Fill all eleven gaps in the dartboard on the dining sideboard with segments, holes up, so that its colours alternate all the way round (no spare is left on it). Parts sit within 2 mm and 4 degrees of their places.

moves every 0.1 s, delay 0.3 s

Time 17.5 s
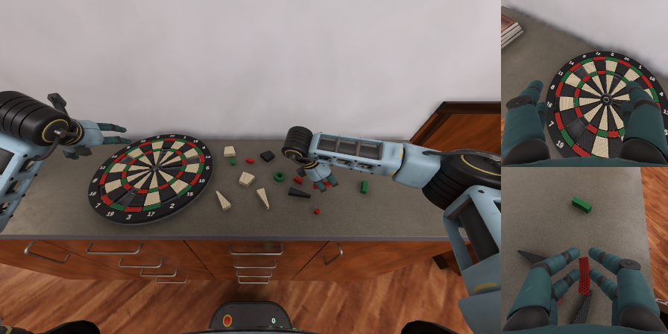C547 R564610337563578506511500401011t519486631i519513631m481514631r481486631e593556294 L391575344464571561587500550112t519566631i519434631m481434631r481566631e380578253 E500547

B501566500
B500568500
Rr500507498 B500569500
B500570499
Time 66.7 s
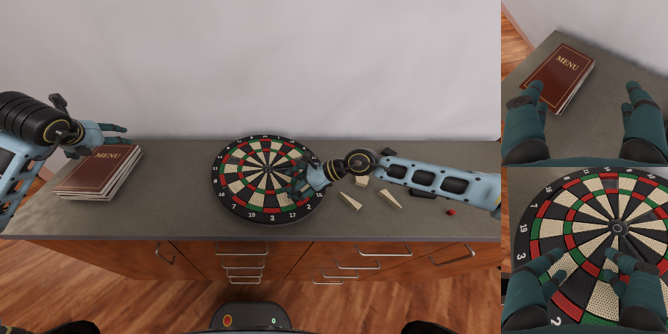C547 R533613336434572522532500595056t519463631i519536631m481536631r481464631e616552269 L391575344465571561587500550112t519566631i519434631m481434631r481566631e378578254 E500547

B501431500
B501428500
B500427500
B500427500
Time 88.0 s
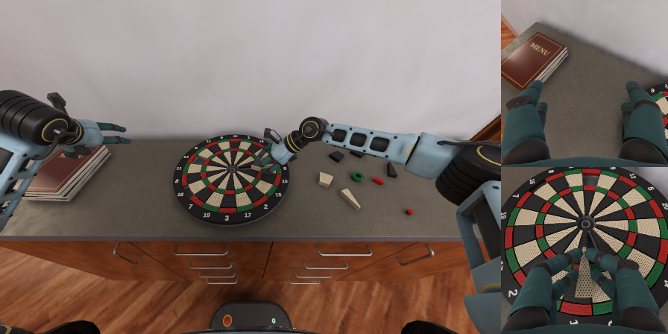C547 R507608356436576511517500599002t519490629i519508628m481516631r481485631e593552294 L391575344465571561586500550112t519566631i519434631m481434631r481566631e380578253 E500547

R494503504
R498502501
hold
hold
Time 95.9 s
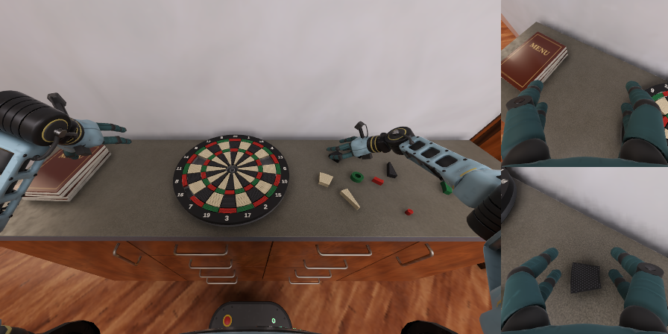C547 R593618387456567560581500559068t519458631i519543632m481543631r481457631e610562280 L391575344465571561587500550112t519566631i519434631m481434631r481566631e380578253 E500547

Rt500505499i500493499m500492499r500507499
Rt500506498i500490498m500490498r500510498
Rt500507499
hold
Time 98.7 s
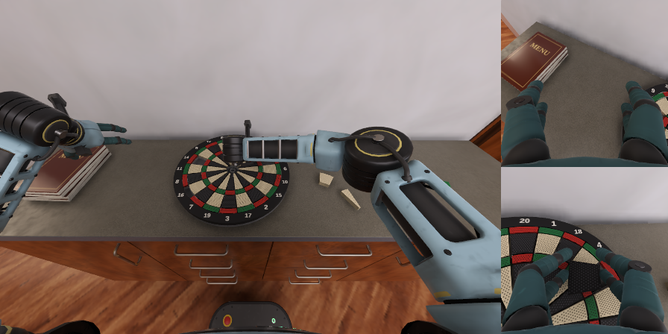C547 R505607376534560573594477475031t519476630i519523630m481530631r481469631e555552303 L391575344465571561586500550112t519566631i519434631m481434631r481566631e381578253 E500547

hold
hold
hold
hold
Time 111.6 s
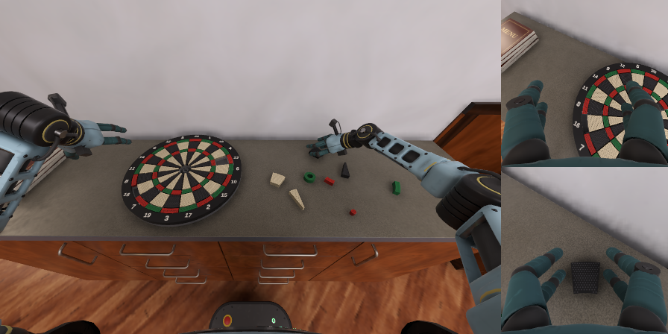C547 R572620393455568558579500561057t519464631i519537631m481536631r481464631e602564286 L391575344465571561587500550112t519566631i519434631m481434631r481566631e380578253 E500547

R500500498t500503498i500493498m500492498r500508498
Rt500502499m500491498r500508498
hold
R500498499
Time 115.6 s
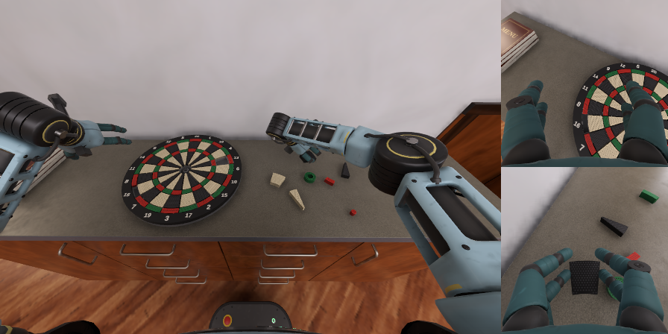C547 R560610373569568523532500405030t519476630i519522630m481529631r481472631e569554302 L391575344465571561587500550112t519566631i519434631m481434631r481566631e381578253 E500547

hold
hold
R502499499
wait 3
B500501500
B500505500
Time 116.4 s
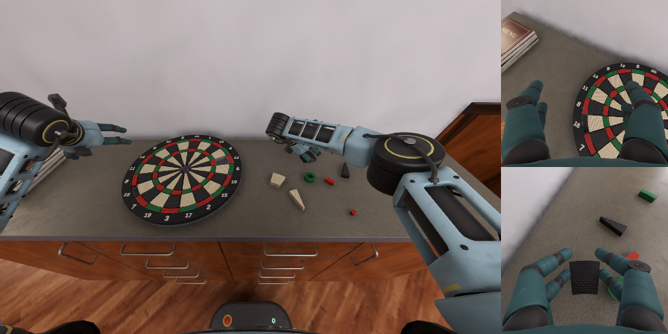C547 R560610373570568523531500405030t519476630i519522630m481529631r481472631e569554302 L391575344465571561587500550112t519566631i519434631m481434631r481566631e381578253 E500547

B500513500
B500522500
B500531500
B500540500
B500548500
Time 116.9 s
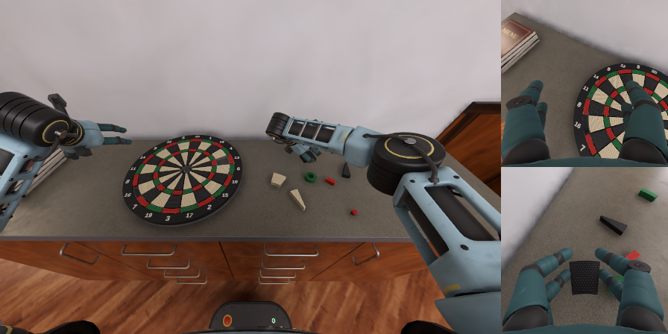C547 R559610373569568523531500405030t519476630i519522630m481529631r481472631e567554302 L391575344464571561587500550112t519566631i519434631m481434631r481566631e379578253 E500547

B500554500
B500558501
B500561501
B500563500
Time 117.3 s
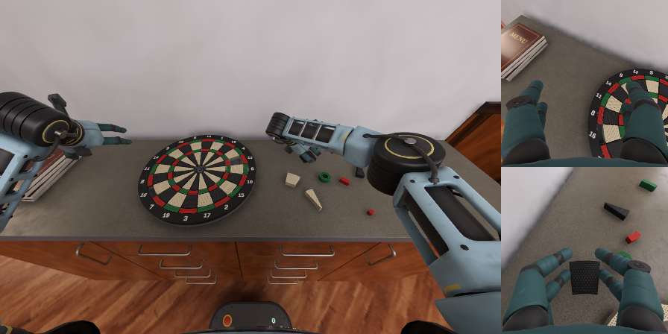C547 R560610373569568523531500405030t519476630i519522630m481529631r481472631e568554302 L391575344464571561586500550112t519566631i519434631m481434631r481566631e380578253 E500547

B500564500
B500564500
B500561501
B500557500
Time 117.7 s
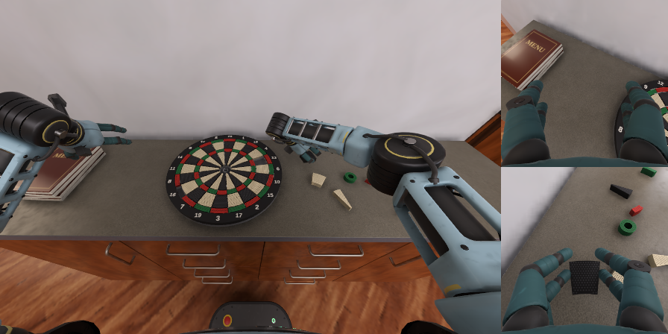C547 R560610373570568523531500405030t519476630i519522630m481529631r481472631e569554302 L391575344465571561587500550112t519566631i519434631m481434631r481566631e380578253 E500547

B500552500
B500547500
B500539500
B500531500
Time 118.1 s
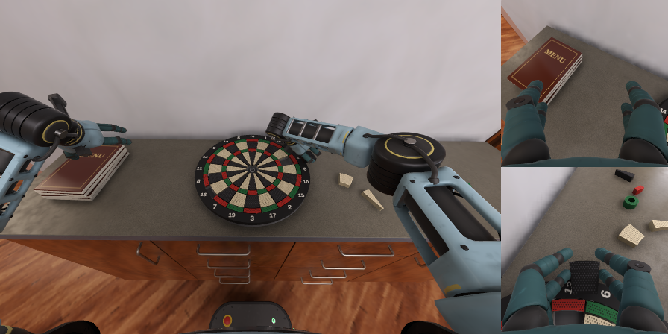C547 R560610373570568523531500405030t519476630i519522630m481529631r481472631e570554302 L391575344465571561587500550112t519566631i519434631m481434631r481566631e381578253 E500547

B500521500
B499512500
hold
hold
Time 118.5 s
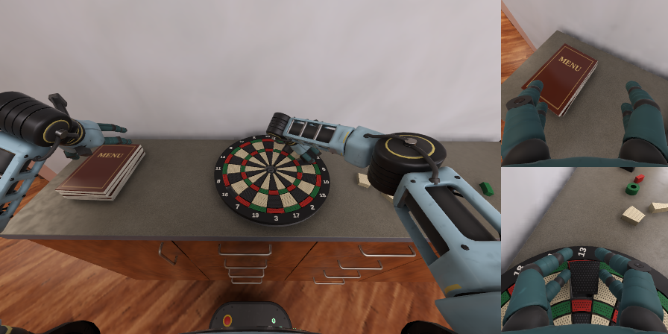C547 R561610373570568523531500405030t519476630i519522630m481529631r481472631e570554302 L392576344465571561587500550112t519566631i519434631m481434631r481566631e382578253 E500547

hold
hold
hold
hold
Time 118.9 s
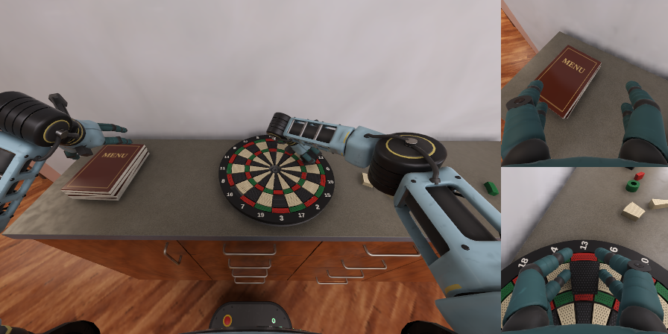C547 R560610373570568523531500405030t519476630i519522630m481529631r481472631e569554302 L392575344465571561587500550112t519566631i519434631m481434631r481566631e381578253 E500547

hold
hold
hold
hold
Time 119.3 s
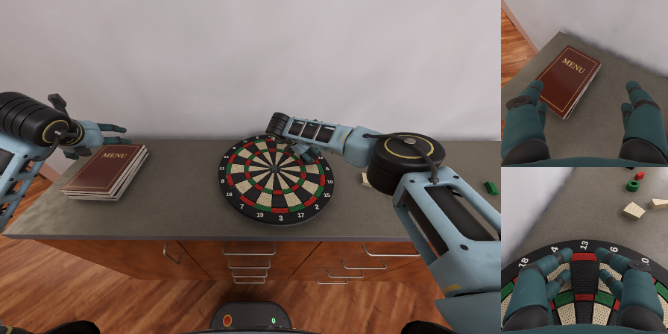C547 R560610373570568523531500405030t519476630i519522630m481529631r481472631e569554302 L391575344465571561587500550112t519566631i519434631m481434631r481566631e381578253 E500547

hold
R504506500
R508511502500501501500
R508513502
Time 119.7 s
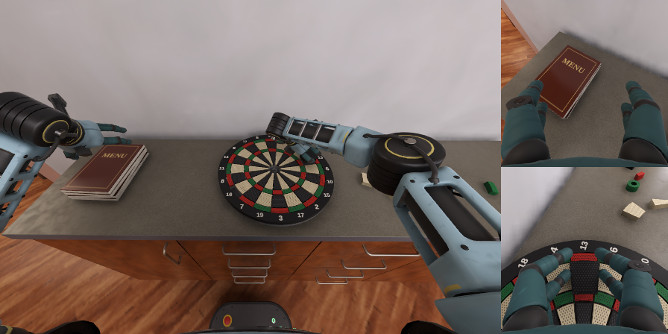C547 R560610373570568523531500405030t519476630i519522630m481529631r481472631e569554302 L391575344465571561587500550112t519566631i519434631m481434631r481566631e380578253 E500547

R506510501
R502507499
R501504498
hold
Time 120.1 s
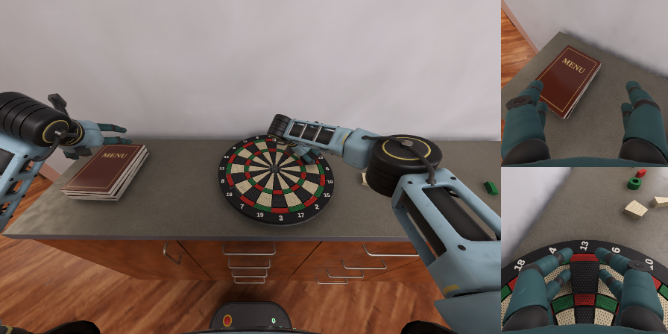C547 R561613374569569522531500405030t519476630i519522630m481529631r481472631e568556302 L391575344465571561587500550112t519566631i519434631m481434631r481566631e381578253 E500547

hold
hold
hold
R501500499
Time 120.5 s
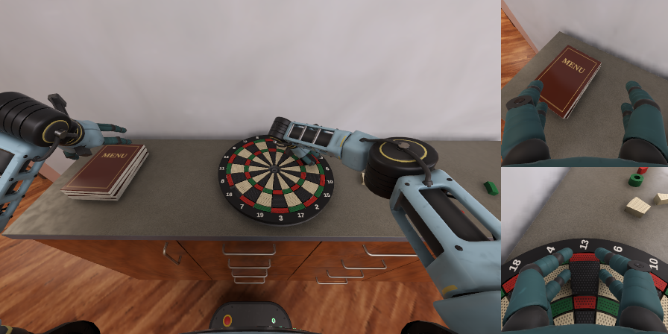C547 R562615374569569522531500405030t519476630i519522630m481529631r481472631e568557302 L391575344465571561587500550112t519566631i519434631m481434631r481566631e381578253 E500547

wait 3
Rt500499500i500501500m500493499r500506499
Rt500495501i500506501m500499500r500501500
Rt500490501i500511501m500505500r500495500
Rt500490501i500512501m500507500r500493500
Rt500493500i500509501m500507500r500493500
Rm500504500r500496500
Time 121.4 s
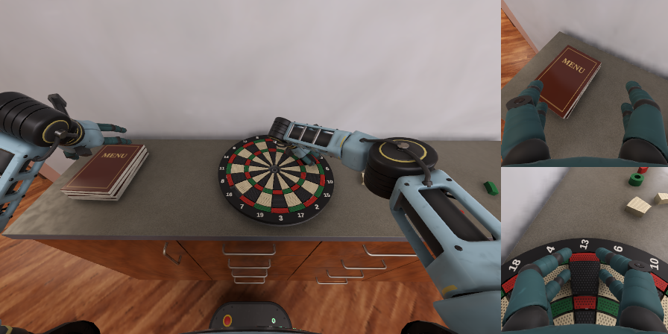C547 R562615374569569522531500405035t519474631i519525630m481529631r481471631e568557302 L391575344465571561587500550112t519566631i519434631m481434631r481566631e381578253 E500547

hold
hold
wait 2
R501493499
R501489500
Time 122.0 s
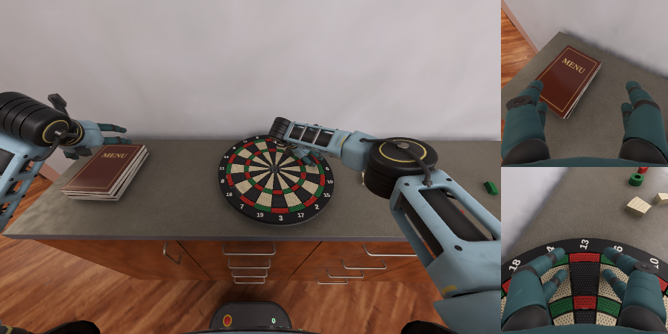C547 R562615374569569522531500405054t519465631i519535631m481536631r481465631e568557302 L391575344465571561587500550112t519566631i519434631m481434631r481566631e381578253 E500547

R500489509
R498494519
R497498525
R497499524
R498502516
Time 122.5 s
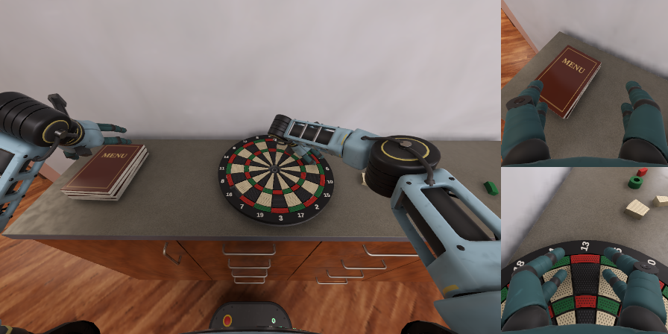C547 R562612375569569522531500405054t519465631i519535631m481536631r481465631e568556302 L391575344465571561587500550112t519566631i519434631m481434631r481566631e381578253 E500547

R500505507
R501505501
hold
R501502498
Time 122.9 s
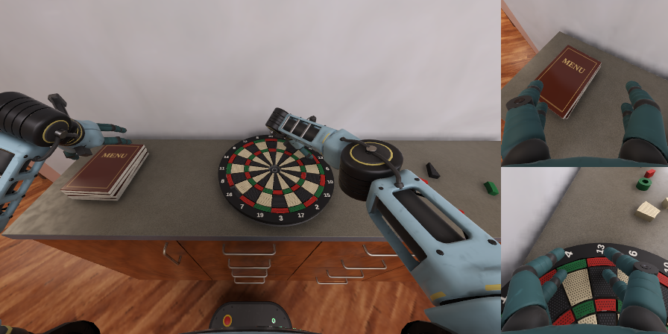C547 R561612383569569521530499405054t519465631i519535631m481536631r481465631e554559302 L391575344465571561587500550112t519566631i519434631m481434631r481566631e381578253 E500547

R501504499
R501505499
R502505498
R502501495
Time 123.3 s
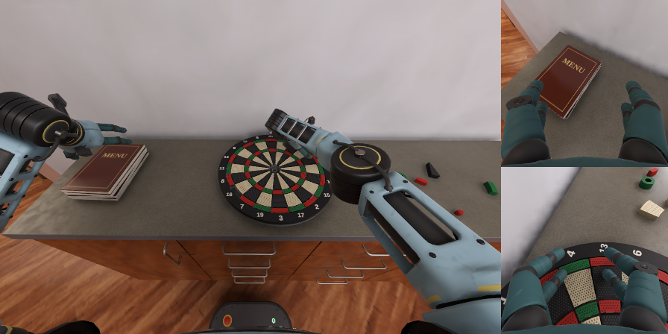C547 R560613384569569522530500405054t519465631i519535631m481536631r481465631e551560302 L391575344465571561587500550112t519566631i519434631m481434631r481566631e381578253 E500547

R503496491m500500501
R505494483
R506494475
R505495473501500500500
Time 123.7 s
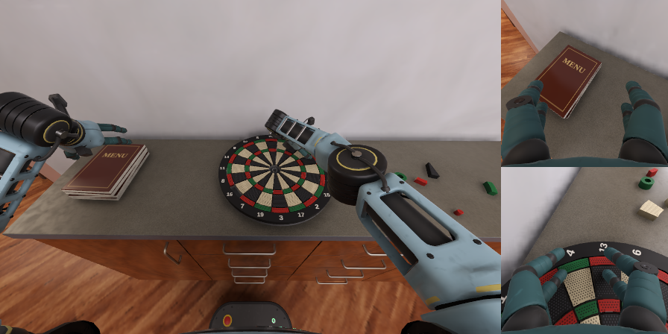C547 R560614384569569522531499405054t519465631i519535631m481535631r481465631e551561303 L391575344465571561587500550112t519566631i519434631m481434631r481566631e381578254 E500547

R504496476
R503498485
R502499492
hold
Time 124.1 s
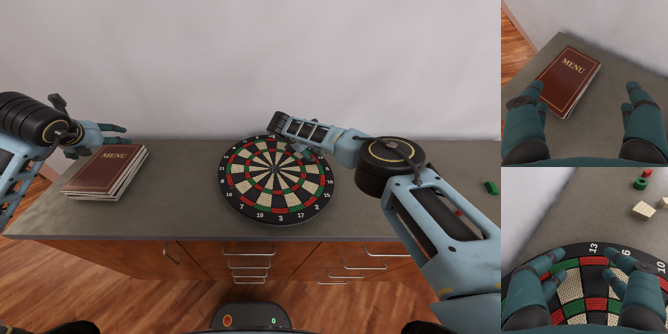C547 R561612377569568523531500405054t519465631i519535631m481536631r481465631e565556302 L391575343465571561587500550112t519566631i519434631m481434631r481566631e380578253 E500547

hold
hold
hold
hold
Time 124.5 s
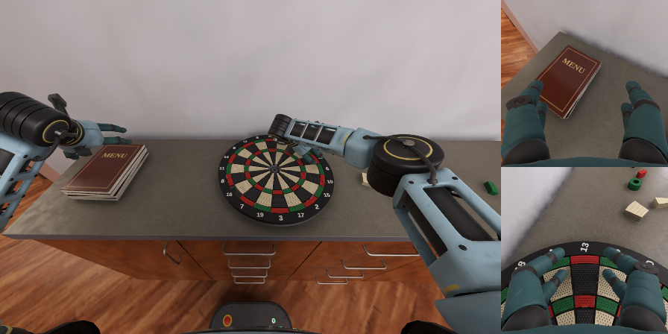C547 R562612374569568523531500405054t519465631i519535631m481536631r481465631e569555302 L391575344465571561587500550112t519566631i519434631m481434631r481566631e381578253 E500547

R499500509
R498500519
R497499526
R497499524500500500500
R498502516
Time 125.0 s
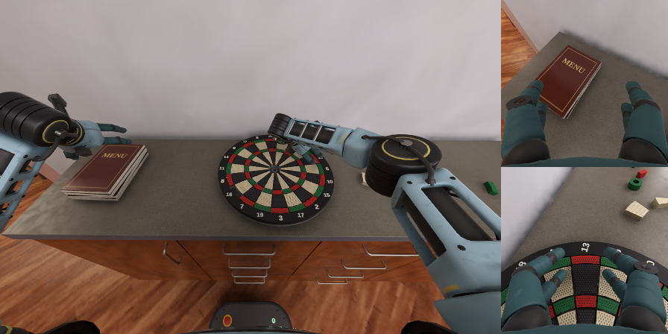C547 R561612376569568522531500405054t519465631i519535631m481536631r481465631e568555302 L391575344465571561587500550112t519566631i519434631m481434631r481566631e380578253 E500547

R499505507
R501505502
hold
R502503499
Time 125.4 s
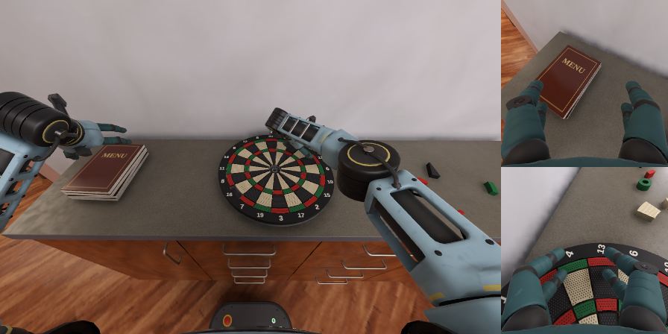C547 R560612383569569521530499405054t519465631i519535631m481536631r481465631e555559302 L391575344465571561587500550112t519566631i519434631m481434631r481566631e381578253 E500547

R502504499
R502506499
R502506498
R502502496
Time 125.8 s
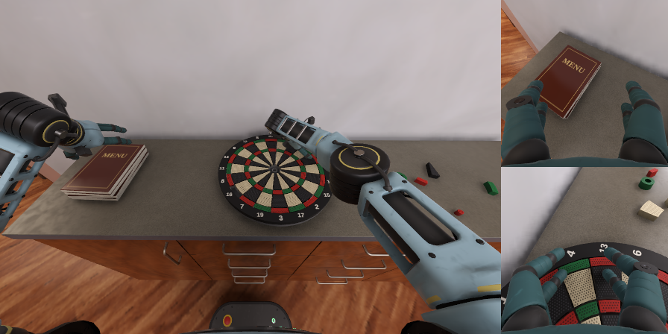C547 R560613384570568522530500405054t519465631i519535631m481536631r481465631e551560302 L391575344465571561587500550112t519566631i519434631m481434631r481566631e381578253 E500547

R502497492
R504494484m500501500
R506494475
R506494472
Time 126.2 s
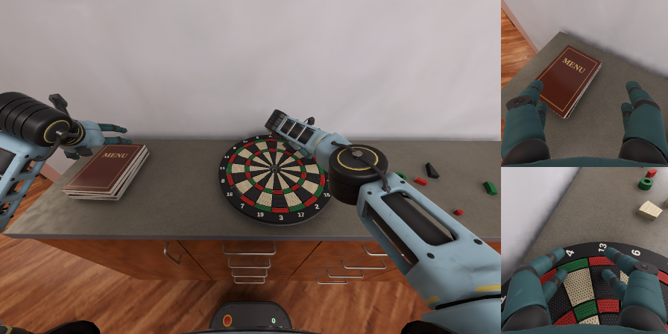C547 R560614384570568522531499405054t519465631i519535631m481535631r481465631e551561302 L391575344465571561587500550112t519566631i519434631m481434631r481566631e381578254 E500547

R505496476
R503497485
hold
hold
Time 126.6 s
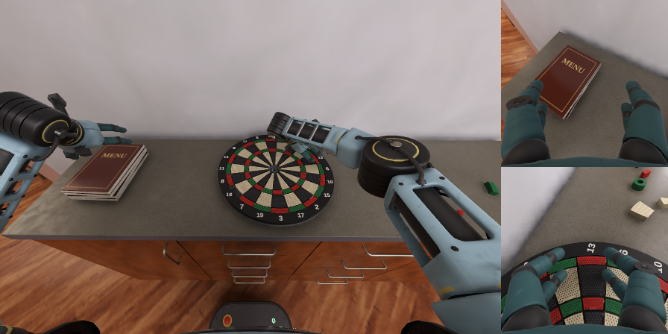C547 R561612376569568523531500405054t519465631i519535631m481535631r481465631e565556303 L391575343465571561587500550112t519566631i519434631m481434631r481566631e380578253 E500547

hold
R501499498
hold
hold
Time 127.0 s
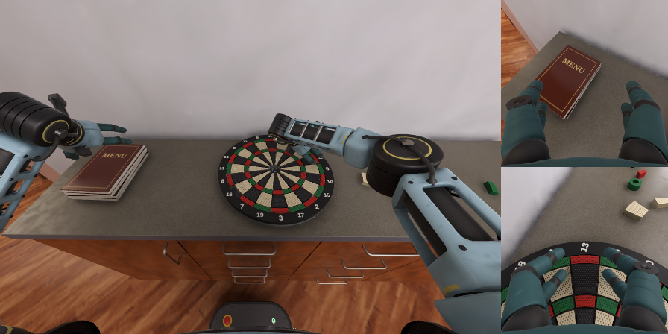C547 R562612374569568522531500405054t519465631i519535631m481536631r481465631e569555302 L391575344465571561587500550112t519566631i519434631m481434631r481566631e381578253 E500547

hold
R499500509
R498500519
R497500525
R497500524
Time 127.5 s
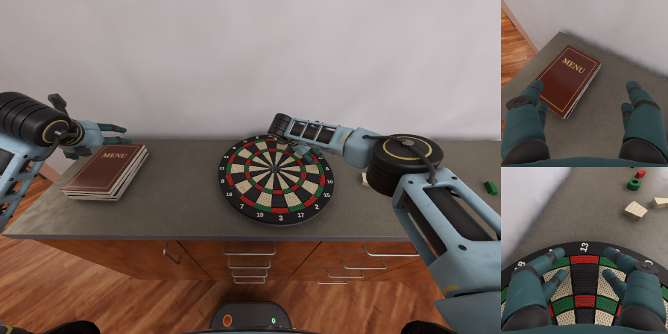C547 R562612374569568522531500405054t519465631i519535631m481536631r481465631e569555302 L391575344465571561587500550112t519566631i519434631m481434631r481566631e381578253 E500547

R498502515
R499504507
R501504502
R502503500
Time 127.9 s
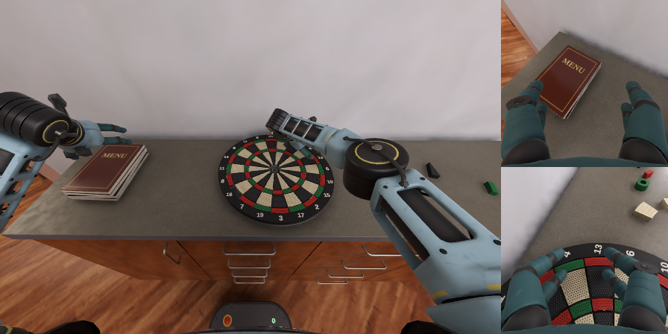C547 R561612382569569521530499405054t519465631i519535631m481536631r481465631e558558303 L391575344465571561587500550112t519566631i519434631m481434631r481566631e381578253 E500547

R502504499
R501505499
R501506498
R501507498
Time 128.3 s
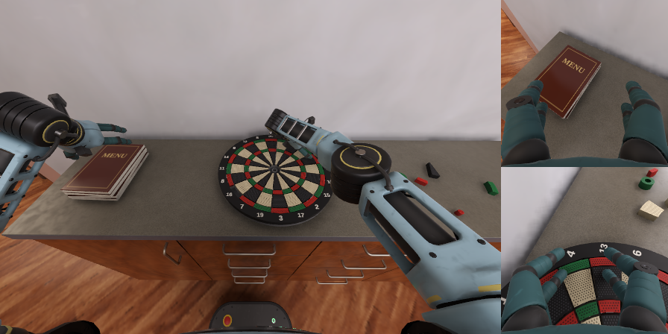C547 R560613384569569522530500405054t519465631i519535631m481536631r481465631e552560302 L391575344465571561587500550112t519566631i519434631m481434631r481566631e381578253 E500547

R502502496m500500501
R503497492
R505494484
R506493476
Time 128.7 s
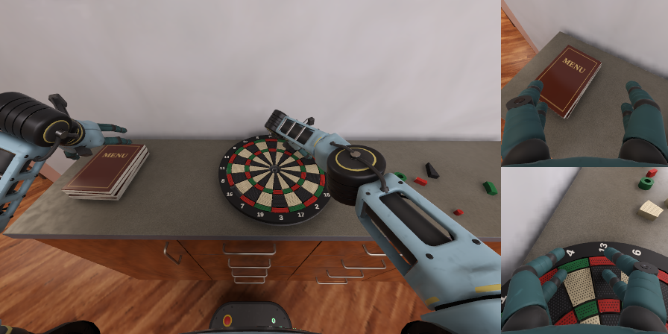C547 R560614384570568522531499405054t519465631i519535631m481535630r481465631e550561303 L391575344465571561587500550112t519566631i519434631m481434631r481566631e381578254 E500547

R506493473
R504495476
R503497484
hold
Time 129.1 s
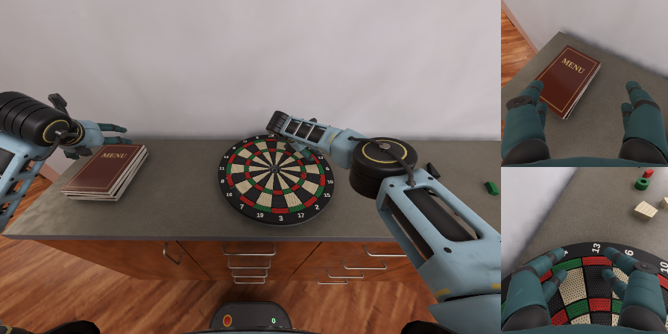C547 R561612379569568523531500405054t519465631i519535631m481535631r481465631e561557302 L391575343465571561587500550112t519566631i519434631m481434631r481566631e380578253 E500547

hold
hold
hold
hold
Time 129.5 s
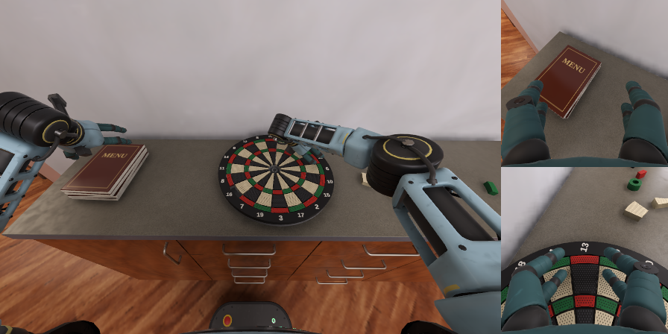C547 R562612374569568523531500405054t519465631i519535631m481535631r481465631e569555302 L391575344465571561587500550112t519566631i519434631m481434631r481566631e381578253 E500547

hold
R499499510
R498500520
R497500525
R497500523
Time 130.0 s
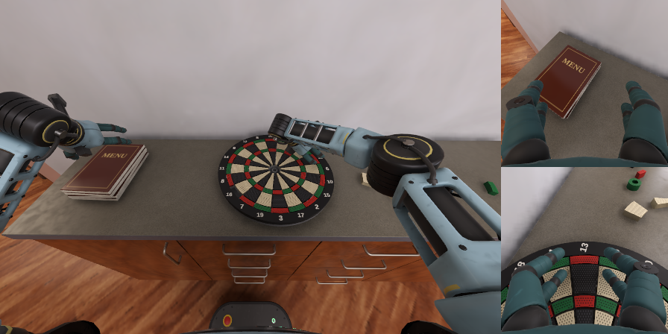C547 R562612374569568522531500405054t519465631i519535631m481535631r481465631e569555302 L391575344465571561587500550112t519566631i519434631m481434631r481566631e381578253 E500547

R498502515
R499505507
R501505502
R502504500
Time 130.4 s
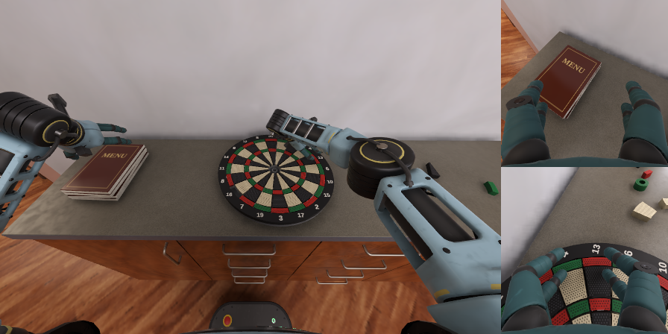C547 R561612381569569521530499405054t519465631i519535631m481535631r481465631e558558303 L391575344465571561587500550112t519566631i519434631m481434631r481566631e381578253 E500547

R501504499
R501506499
R501508499
R501509499
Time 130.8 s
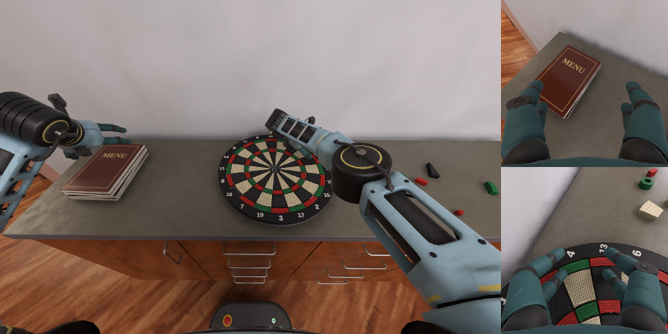C547 R560613384569569522530500405054t519465631i519535631m481536631r481465631e552560302 L391575344465571561587500550112t519566631i519434631m481434631r481566631e381578253 E500547

R502504496
R504498493
R506496485
R507494476
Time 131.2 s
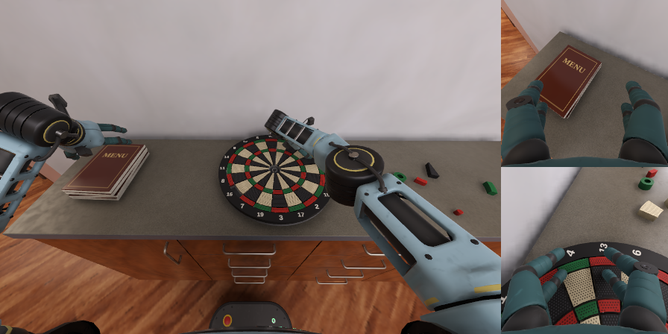C547 R560614384570568522531499405054t519465631i519535631m481535631r481465631e549562302 L391575344465571561587500550112t519566631i519434631m481434631r481566631e381578254 E500547

R505494473m500502500
R504494475
R502496484
hold
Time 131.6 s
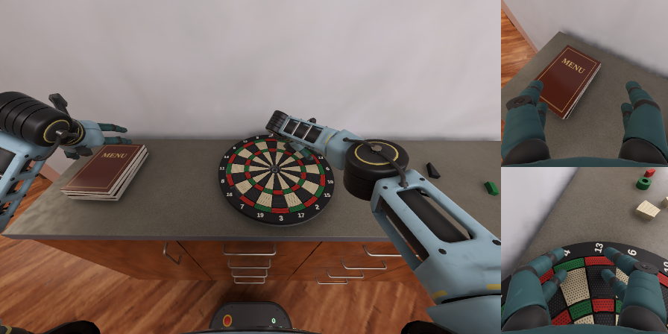C547 R561613380570568522531499405054t519465631i519535631m481535631r481465631e560558302 L391575344465571561587500550112t519566631i519434631m481434631r481566631e381578253 E500547

hold
hold
R502499498
hold
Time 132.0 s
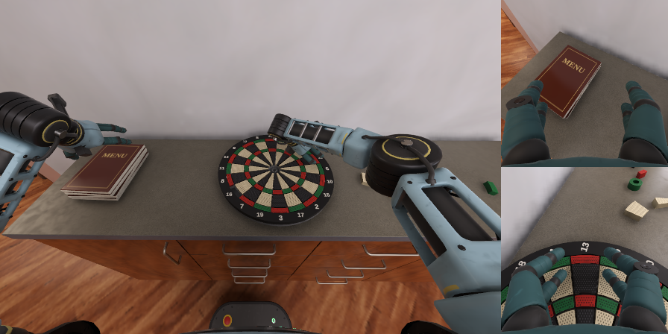C547 R561612375569568523531500405054t519465631i519535631m481536631r481465631e568555303 L391575344465571561587500550112t519566631i519434631m481434631r481566631e381578253 E500547

hold
hold
hold
R499500509
